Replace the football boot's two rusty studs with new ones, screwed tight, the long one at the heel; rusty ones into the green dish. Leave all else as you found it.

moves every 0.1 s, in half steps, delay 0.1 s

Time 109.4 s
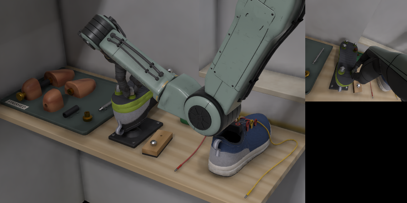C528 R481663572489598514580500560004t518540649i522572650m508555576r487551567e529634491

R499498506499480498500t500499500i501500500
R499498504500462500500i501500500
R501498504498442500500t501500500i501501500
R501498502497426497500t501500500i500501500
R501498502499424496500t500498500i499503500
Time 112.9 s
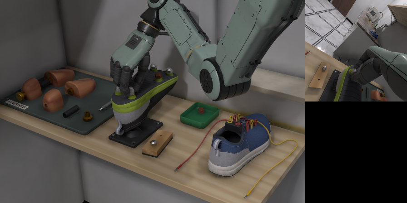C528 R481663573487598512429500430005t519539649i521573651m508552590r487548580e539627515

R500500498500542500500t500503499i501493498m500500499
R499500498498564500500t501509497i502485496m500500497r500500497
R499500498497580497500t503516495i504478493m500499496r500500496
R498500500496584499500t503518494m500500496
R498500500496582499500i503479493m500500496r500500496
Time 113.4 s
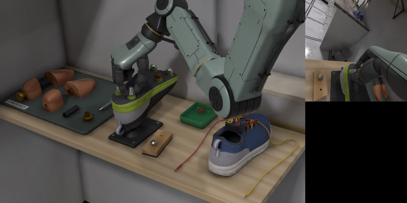C528 R480663573497599514403500476003t519540648i522571651m508552587r487548577e543633504

R500500500494578501500t503519494m500500496
R500500500491576502500m500500496r500500497
R500500502491572502500m500500496r500501497
R500500502491570504500
R502500500492570506500t504519494m500500496r500501497
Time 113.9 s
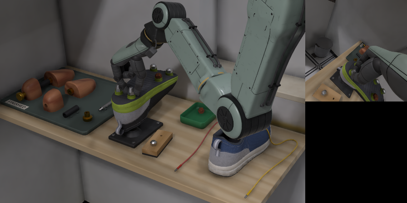C528 R481663573503600506412500547003t518539649i521571651m508552580r487549572e547637491

R502500500492572506500
R502500500492570508500m500501497r500501497
R500500498494570509500
R500500498496570509500
R500500498496570509500m500501499r500501499
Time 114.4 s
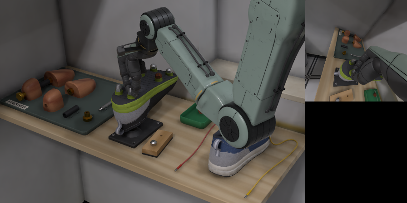C528 R481663573496600498460500592004t518539649i521571651m508553576r487550568e547639485

R500500498498568510500
R500500498500568508500
R499500498500570508500
R499500498501572506500
R497500497503574505500
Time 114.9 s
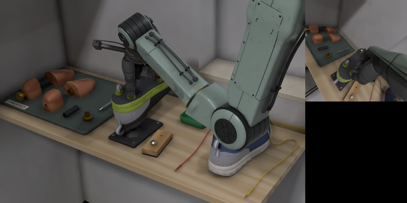C528 R481663573486599503524500597004t518539649i521571651m508554576r487551567e543639484

R495500497503578505500
R495498497501572502500t506519494
R494498499500558500500
R496498501500540500500
R496498501500520500500
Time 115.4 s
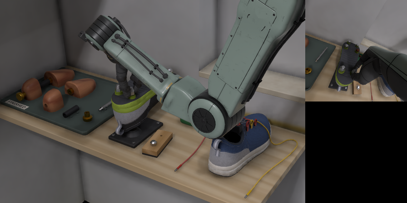C528 R481663572489598513577500564004t518540648i521571651m508554576r487551567e531635490

hold
hold
R497498503498498500500t505516495i503484494
R497498503498494500500t502506498i501494498
R497498503500480500500t500499500i500501500
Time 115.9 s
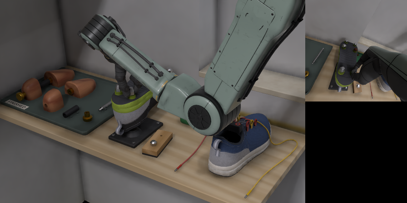C528 R481663572490599513580500561004t518539649i521571651m508554576r487551567e529633491

R497498503500462500500
R499498504498440500500t500499500
R501498502497426497500i500501500
R502498500497424495500t501498500i500502500
R500498502499426494500t501494500i499507499m500500502r500499503
